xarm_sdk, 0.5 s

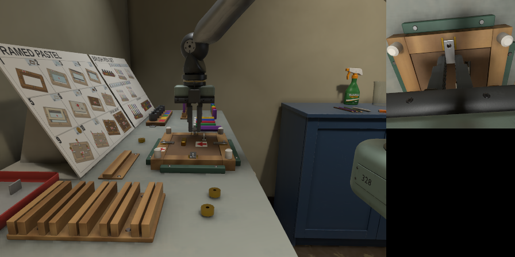R 404 -383 51, 0 1 -100, -100 0 0, 13. Base. Camera 392 326 219, 2 -97 -23, -100 -2 0
arm.set_servo_cartesian([404.0, -382.8, 51.4, 179.8, 0.3, -90.0])
arm.set_gripper_position(98)
base.move(0.0, 0.0, 0.0)

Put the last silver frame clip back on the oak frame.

arm.set_servo_cartesian([405.1, -382.6, 38.9, 179.8, 0.3, -90.0])
arm.set_gripper_position(0)
